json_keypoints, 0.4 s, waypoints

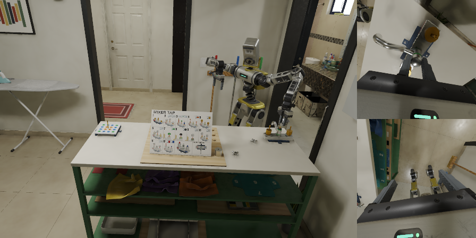R 404 8 263, 0 0 -100, 0 -100 0, 110. L 208 624 138, 0 0 -100, 14 99 0, 27. Base. Camera 1616 1708 927, -39 -81 -44, -91 42 3
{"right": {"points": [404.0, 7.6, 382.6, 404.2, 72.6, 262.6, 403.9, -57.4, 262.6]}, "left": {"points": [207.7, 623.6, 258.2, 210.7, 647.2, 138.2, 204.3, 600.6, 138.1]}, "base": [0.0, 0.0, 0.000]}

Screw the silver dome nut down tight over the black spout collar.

{"right": {"points": [404.0, 7.5, 382.6, 404.2, 72.6, 262.7, 403.9, -57.4, 262.6]}, "left": {"points": [219.6, 624.9, 253.1, 221.8, 642.5, 133.1, 217.0, 607.8, 133.1]}, "base": [0.1, 0.0, 0.000]}
